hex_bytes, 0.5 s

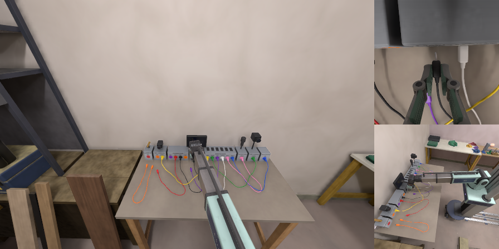R 56 798 779, 0 95 33, 100 0 -2, 13. Base. Camera 1691, 0 50 86, 100 0 0

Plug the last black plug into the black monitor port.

88A802832800800800FFF800800800
